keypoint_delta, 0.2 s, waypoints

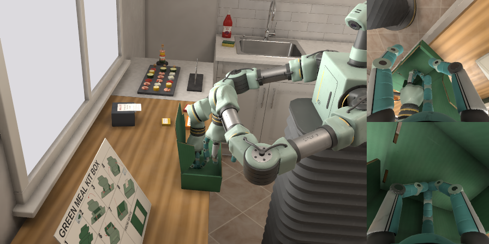R 96 873 1223, 5 100 -7, -8 -7 -99, 0, tips 0 -7 141, 6 4 142, -6 4 141. L 151 731 1072, 0 100 0, -34 0 -94, 63, tips 0 10 147, 54 -31 152, -39 -23 150. Base. Camera 1765, 2 48 88, 100 -5 0

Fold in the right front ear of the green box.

R503515500503501501503501501t500503500i493495496m507496497 L499501500506499517493499483t500500500i484509501m511507500 B500500500
